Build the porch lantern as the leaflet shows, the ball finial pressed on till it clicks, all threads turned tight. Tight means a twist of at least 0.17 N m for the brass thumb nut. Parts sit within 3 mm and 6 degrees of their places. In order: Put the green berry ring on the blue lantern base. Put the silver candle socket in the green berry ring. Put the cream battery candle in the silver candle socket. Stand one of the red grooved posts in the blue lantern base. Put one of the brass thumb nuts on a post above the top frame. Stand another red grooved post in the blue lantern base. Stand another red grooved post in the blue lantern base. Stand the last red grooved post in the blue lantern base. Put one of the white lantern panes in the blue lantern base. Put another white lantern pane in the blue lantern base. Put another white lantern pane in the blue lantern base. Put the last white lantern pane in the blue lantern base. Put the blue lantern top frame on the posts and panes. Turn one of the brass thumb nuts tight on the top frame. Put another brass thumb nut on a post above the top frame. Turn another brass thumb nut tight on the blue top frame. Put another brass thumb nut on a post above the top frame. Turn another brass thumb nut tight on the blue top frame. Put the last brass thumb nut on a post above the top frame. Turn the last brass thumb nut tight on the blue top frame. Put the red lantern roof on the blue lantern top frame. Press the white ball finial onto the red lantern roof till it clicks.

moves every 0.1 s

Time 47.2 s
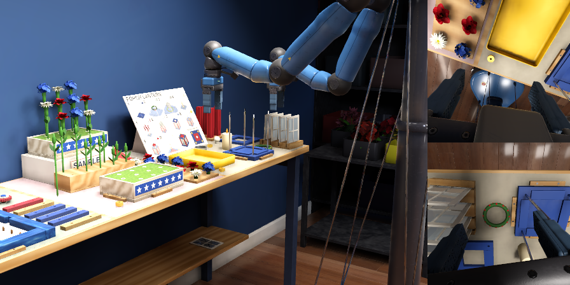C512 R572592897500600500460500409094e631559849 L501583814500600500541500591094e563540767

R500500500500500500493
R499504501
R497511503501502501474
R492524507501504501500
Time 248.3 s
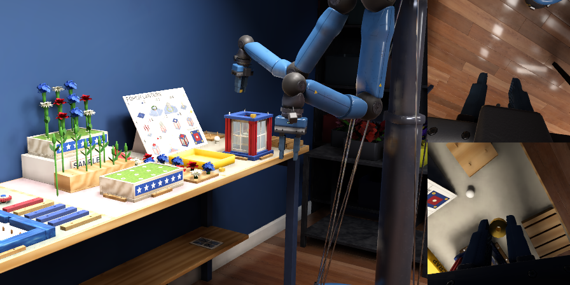C512 R533579940490598516584500554024e592550880 L559602693495600497596504471033e631565735

B533558454
B534560453
B534561452
B535562451
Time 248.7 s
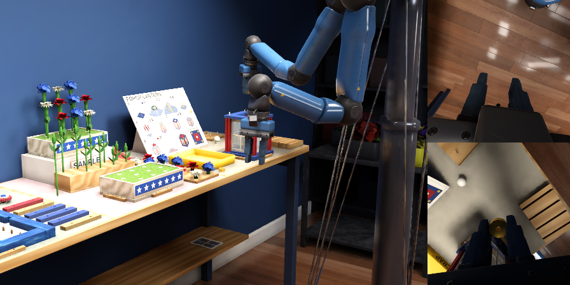C512 R541579930492598518590500543024e591550861 L534602682495600498591504459033e609565711

B535562450
B535562450
B535562451
B534561452
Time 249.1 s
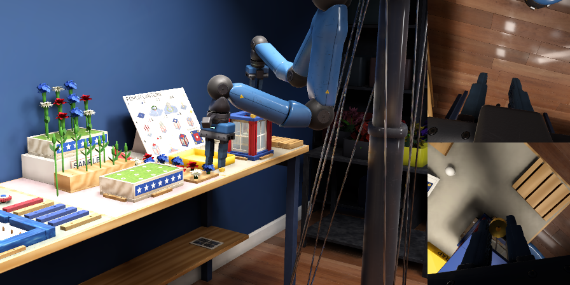C512 R549579915495598519596500526024e588550841 L501602672494600499583504444033e583565691

B533560453
B532558455
B531555457
B529552459
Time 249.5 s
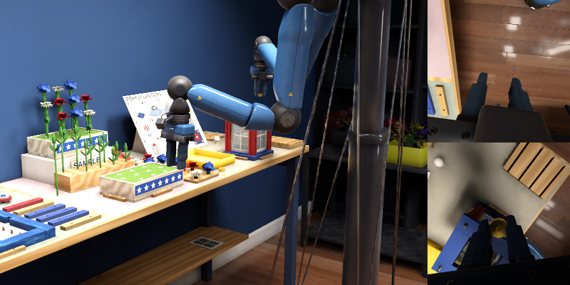C512 R554579902498598519599499513024e582550823 L472603668494600500574504433033e556565675

B527549461
B524546464
B522541467
B520537471
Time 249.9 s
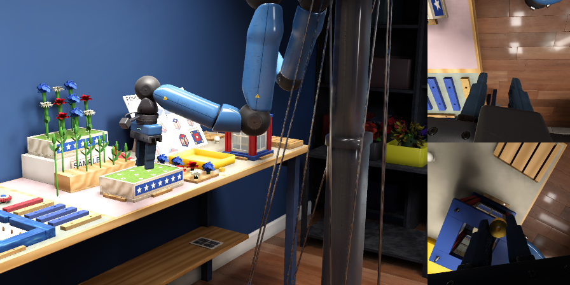C512 R556579892500598519600499502024e576550810 L450603668494600500567504426033e533565666

B518533474
B514528478
B511523482
B509518487
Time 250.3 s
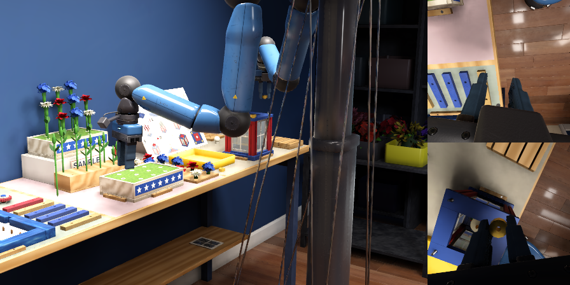C512 R557579886501598519600499496024e571550802 L438603669494600501562504422033e518565661

B507512491
B503506495
hold
hold
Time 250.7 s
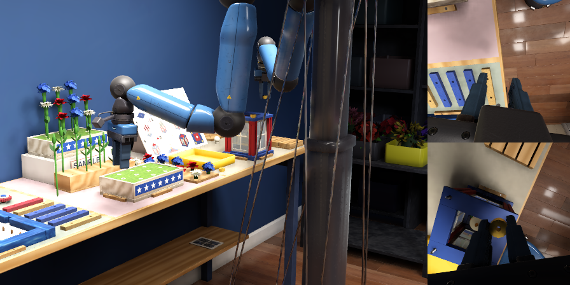C512 R557579885502598519600499494024e570550800 L434603670494600501561504421033e514565660

hold
hold
hold
hold
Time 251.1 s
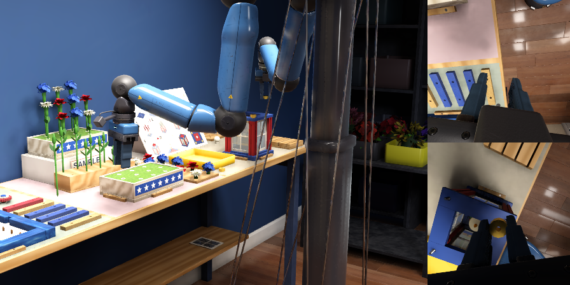C512 R558579885502598519600499494024e570550800 L435602670494600501561504421033e514565660

R502511495
R505522491500501500500
R506524491
R506519493
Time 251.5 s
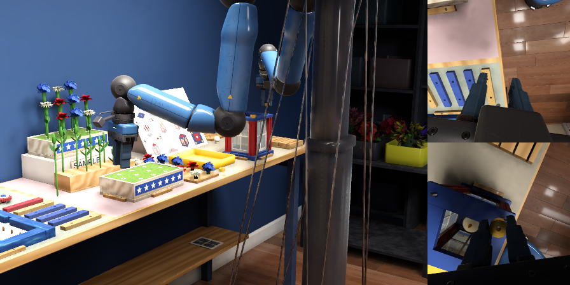C512 R559586882502598519600499493024e571553796 L434602670494600501561504421033e514565660

R503511495500501500500
hold
hold
hold
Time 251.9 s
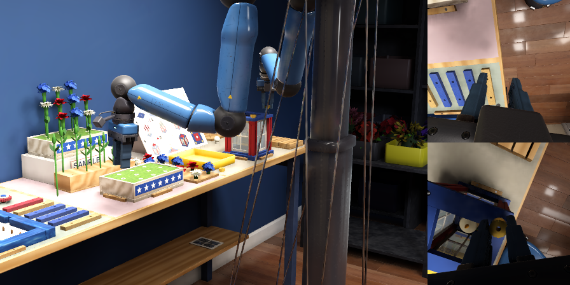C512 R560589881502598519600499493024e571554794 L434602670494600501561504421033e514565660

hold
hold
R502499500
hold
R501499499
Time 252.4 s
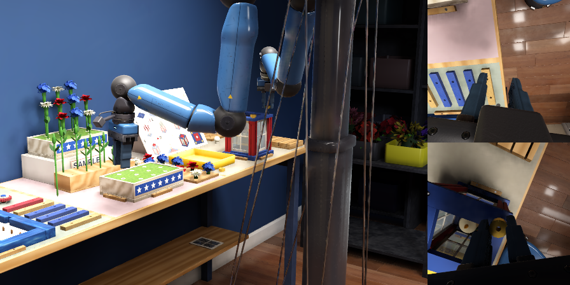C512 R560589881502598519600499493024e571554794 L434602670494600501561504421033e514565660

hold
hold
hold
R501505501
R501509501
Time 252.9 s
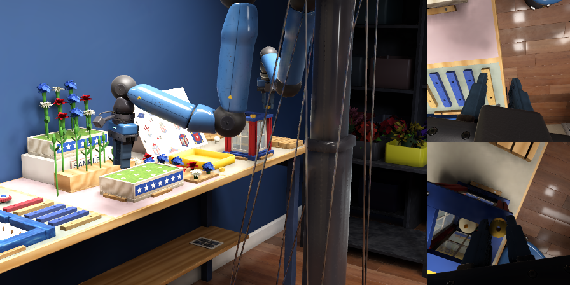C512 R561590881502598519600499493024e571554794 L434602670494600501561504421033e514565660

R500509500
R500507500
hold
hold
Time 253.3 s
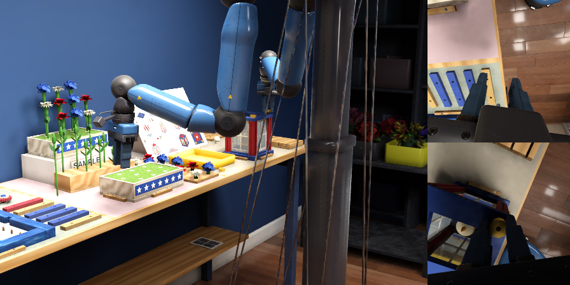C512 R561593881502598519600499493024e572554793 L434602670494600501561504421033e514565660

hold
R500502500
R500504500500500500510
R500503500
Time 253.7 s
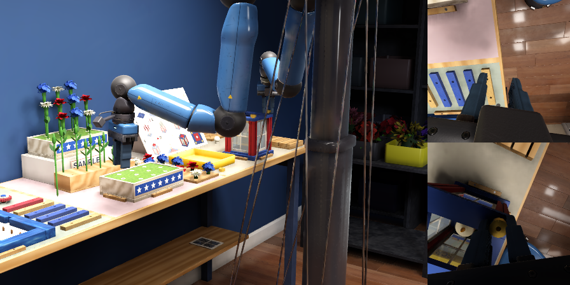C512 R561594881502598519600499493024e572554793 L434602670494600501561504421033e514565660

hold
hold
hold
hold
R500500500499500501500
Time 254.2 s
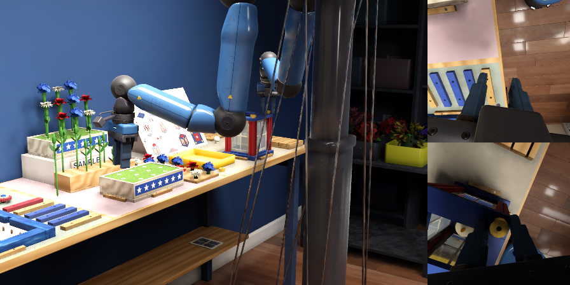C512 R561594881502598519600499493034e572555793 L434602670494600501561504421033e514565660

R500500500495502501500
R500501500490505502500
R500501500487506502500
R500500500488505502466
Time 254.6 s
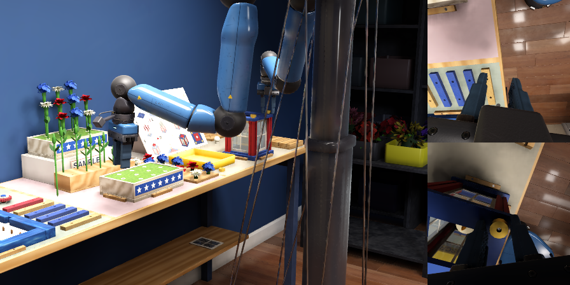C512 R561595881500600506599500487034e571550800 L434602670494600501561504421033e514565660

hold
R500500499498501500500
R500499499
hold
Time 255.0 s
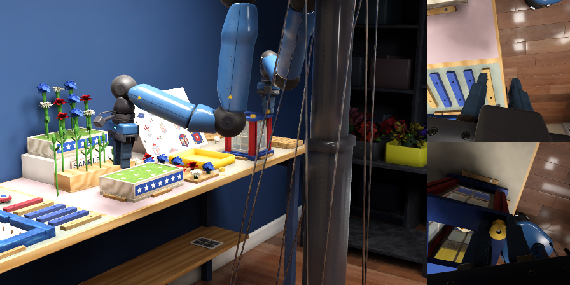C512 R561595881500600500599500484024e571548803 L434602670494600501561504421033e514565660

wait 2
R500500499
R500501499500503500500
R500502499500524500500
R500502499500546500500
